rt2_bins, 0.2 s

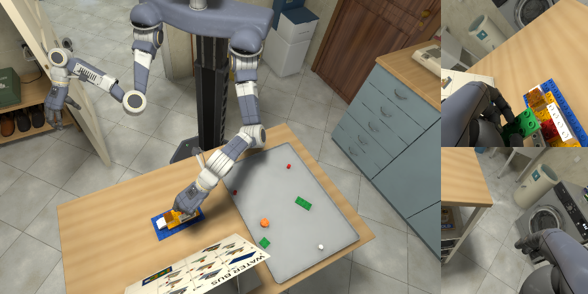R 471 -400 1041, 0 0 -100, 100 0 0, 96, tips 15 -12 123, 21 106 124, 4 106 125, -13 107 122, -28 104 102. L 622 207 993, 1 0 -100, -81 59 0, 7, tips 17 -31 106, 18 -63 107, 6 -44 66, -10 -42 58, -21 -41 53. Base. Camera 912 404 1845, -55 -18 -82, -36 93 4

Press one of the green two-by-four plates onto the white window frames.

0 128 128 128 128 128 128 0 128 128 128 128 128 128 128 128 128 128 128 128 128 128 128 132 110 115 128 128 111 255 128 128 128 128 128 128 128 128 128 128 128 128 128 128 128 128 128 128
